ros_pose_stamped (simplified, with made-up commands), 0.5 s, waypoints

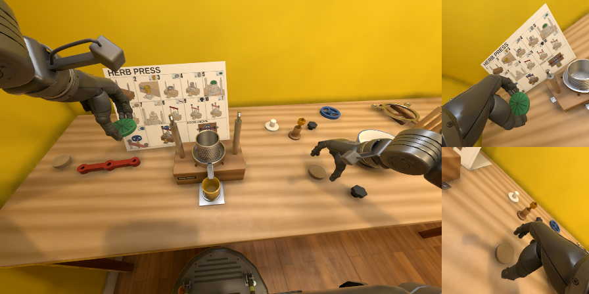R 369 -378 58, 0 0 -100, 100 6 0, 85, tips 15 -3 124, 24 97 126, 6 96 125, -10 41 66, -22 39 59. L 391 195 254, 0 1 -100, -100 -6 0, 52, tips 17 -12 124, 24 -79 125, 6 -79 125, -10 -43 56, -22 -42 51. Base. Head -5 45. Camera 104 -7 488, 65 -6 -76, -8 -100 0
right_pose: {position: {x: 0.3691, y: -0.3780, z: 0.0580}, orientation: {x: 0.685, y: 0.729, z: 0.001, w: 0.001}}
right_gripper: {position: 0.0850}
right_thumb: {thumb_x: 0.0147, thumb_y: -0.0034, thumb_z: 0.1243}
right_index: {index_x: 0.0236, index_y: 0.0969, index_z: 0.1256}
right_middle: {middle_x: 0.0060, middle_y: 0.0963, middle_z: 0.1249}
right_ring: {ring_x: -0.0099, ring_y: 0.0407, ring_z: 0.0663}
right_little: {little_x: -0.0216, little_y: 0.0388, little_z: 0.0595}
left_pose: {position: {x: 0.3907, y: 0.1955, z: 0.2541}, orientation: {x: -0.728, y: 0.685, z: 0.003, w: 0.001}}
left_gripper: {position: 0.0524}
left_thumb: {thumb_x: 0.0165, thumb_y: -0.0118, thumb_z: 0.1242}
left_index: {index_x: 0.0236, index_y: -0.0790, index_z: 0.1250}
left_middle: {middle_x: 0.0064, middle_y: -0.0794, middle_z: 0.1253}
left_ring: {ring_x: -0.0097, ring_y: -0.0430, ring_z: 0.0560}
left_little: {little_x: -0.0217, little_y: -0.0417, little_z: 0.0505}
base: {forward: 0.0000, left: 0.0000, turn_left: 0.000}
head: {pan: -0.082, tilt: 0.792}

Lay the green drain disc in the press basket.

right_pose: {position: {x: 0.3693, y: -0.3784, z: 0.0577}, orientation: {x: 0.684, y: 0.729, z: 0.002, w: 0.000}}
right_gripper: {position: 0.0848}
right_thumb: {thumb_x: 0.0148, thumb_y: -0.0033, thumb_z: 0.1243}
right_index: {index_x: 0.0236, index_y: 0.0966, index_z: 0.1248}
right_middle: {middle_x: 0.0060, middle_y: 0.0965, middle_z: 0.1249}
right_ring: {ring_x: -0.0099, ring_y: 0.0407, ring_z: 0.0658}
right_little: {little_x: -0.0210, little_y: 0.0388, little_z: 0.0592}
left_pose: {position: {x: 0.4221, y: 0.0510, z: 0.2722}, orientation: {x: -0.728, y: 0.686, z: 0.001, w: 0.000}}
left_gripper: {position: 0.0381}
left_thumb: {thumb_x: 0.0174, thumb_y: -0.0268, thumb_z: 0.1222}
left_index: {index_x: 0.0228, index_y: -0.0716, index_z: 0.1241}
left_middle: {middle_x: 0.0064, middle_y: -0.0712, middle_z: 0.1234}
left_ring: {ring_x: -0.0100, ring_y: -0.0425, ring_z: 0.0559}
left_little: {little_x: -0.0209, little_y: -0.0409, little_z: 0.0510}
base: {forward: -0.0001, left: -0.0001, turn_left: 0.000}
head: {pan: -0.084, tilt: 0.792}
